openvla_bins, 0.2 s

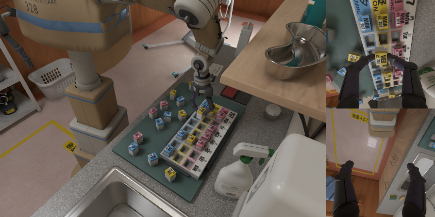R -495 -163 682, -1 71 70, 94 25 -24, 126, tips 0 -74 146, 0 74 147. L 163 11 883, 10 77 64, 76 35 -54, 21, tips 0 19 146, 0 -19 146. Base. Camera 1640, 1 -71 -70

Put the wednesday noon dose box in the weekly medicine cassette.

128 128 128 128 128 128 255 128 128 128 128 128 128 130 147 124 127 120 120 14 128 128 128 128 128 128 128 128 128
